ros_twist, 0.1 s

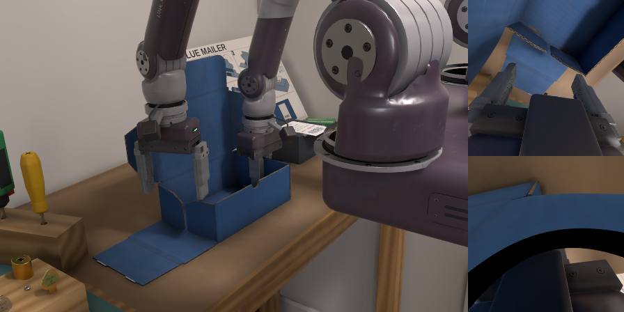R 452 -128 870, 0 0 -100, -5 -100 0, 13. L 452 123 955, 0 0 -100, -94 -33 0, 94. Base. Camera -138 663 1300, 60 -72 -35, -78 -63 -5

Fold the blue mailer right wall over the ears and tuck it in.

right_twist: {linear: {x: -0.001, y: -0.008, z: 0.001}, angular: {x: 0.00, y: 0.00, z: 0.00}}
right_gripper: {position: 0.000}
left_twist: {linear: {x: -0.013, y: -0.020, z: 0.001}, angular: {x: 0.01, y: 0.00, z: 1.17}}
left_gripper: {position: 0.094}
cmd_vel: {linear: {x: 0.000, y: 0.000}, angular: {z: 0.00}}
